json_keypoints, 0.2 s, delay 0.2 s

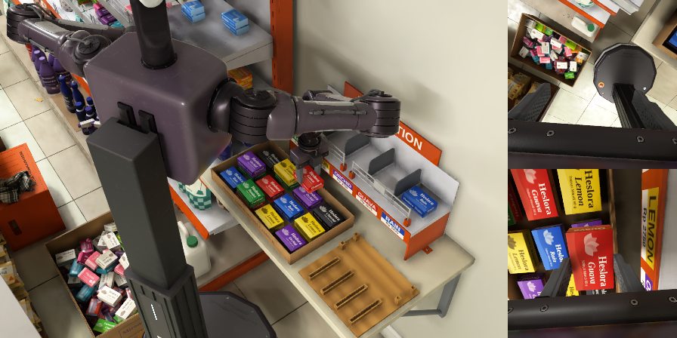R 388 -205 939, 0 0 -100, 88 -47 0, 55. L 260 291 1058, 0 0 -100, 0 -100 0, 110. Base. Camera -718 -750 2240, 58 39 -72, 52 -86 -5
{"right": {"points": [387.5, -205.0, 1058.9, 354.9, -187.5, 938.9, 420.9, -222.3, 939.0]}, "left": {"points": [260.3, 290.9, 1177.8, 259.9, 225.9, 1057.8, 259.9, 355.9, 1057.8]}, "base": [0.0, 0.0, 0.000]}

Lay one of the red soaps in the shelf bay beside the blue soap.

{"right": {"points": [383.6, -239.3, 1141.5, 351.8, -223.5, 1021.4, 416.2, -255.3, 1021.6]}, "left": {"points": [260.4, 291.1, 1177.8, 260.0, 226.2, 1057.8, 260.1, 356.2, 1057.9]}}
